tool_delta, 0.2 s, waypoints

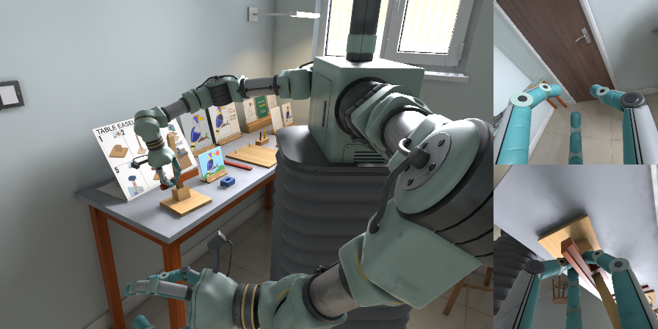R -266 524 1071, 24 96 13, 12 -17 98, 10, tips 0 -12 144, 20 9 147, -6 -1 143. L -152 385 384, -97 13 21, 21 0 98, 51, tips 0 34 147, 29 -16 146, -29 -17 147. Base. Camera 1405, 1 39 92, 100 -1 0

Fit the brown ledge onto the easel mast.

R500500502500500500490t500502499i494497497m505500498 L500500500500500500500t500500500i499499501m501501500 B500500500
